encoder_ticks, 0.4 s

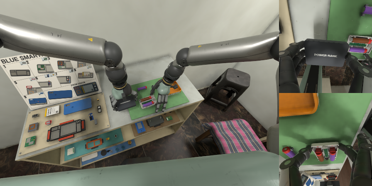R joints 101 38 -126 103 -44 16 -38, 502 -134 31, -8 35 -93, -97 -23 0, 61, tips 0 -41 145, 23 82 144, 0 37 146, -23 82 144. L joints 108 17 -116 111 -62 8 -73, 456 38 93, 1 -5 -100, 24 -97 5, 94, tips 0 57 146, 23 -55 147, 0 -55 147, -23 -55 147. Torso joints 669. Base. Camera 128 -8 625, 58 -5 -81, -9 -100 0
3202,2482,617,3217,1549,2227,1613,61,0,-41,145,23,82,144,0,37,146,-23,82,144,3275,2244,733,3314,1338,2137,1212,94,0,57,146,23,-55,147,0,-55,147,-23,-55,147,669,0,0,2048

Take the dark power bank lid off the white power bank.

3220,2420,613,3232,1489,2164,1671,46,0,-6,135,23,82,144,0,-11,127,-23,82,144,3299,2330,708,3394,1307,2131,1190,79,0,22,143,23,-35,147,0,-34,147,-23,-34,147,669,0,0,2048
